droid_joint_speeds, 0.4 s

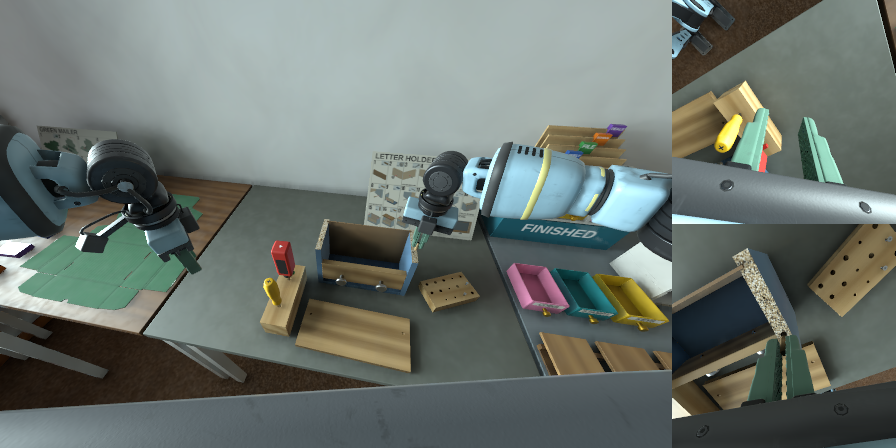R joints 106 43 -103 95 91 -78 77, 497 -241 976, 0 0 -100, -44 -90 0, 6. L joints 127 56 -116 116 -81 79 2, 412 277 1049, 0 0 -100, 82 58 0, 30. Torso joints 496. Base. Head -3 45. Camera 124 -4 1423, 71 -4 -70, -5 -100 0

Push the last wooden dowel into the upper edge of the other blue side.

[-0.03, 0.00, -0.01, -0.01, -0.02, 0.02, 0.00, 1.00, 0.00, 0.00, 0.00, 0.00, 0.00, 0.00, 0.00, 0.72, 0.000, 0.000, 0.000, 0.000, 0.00, 0.00]
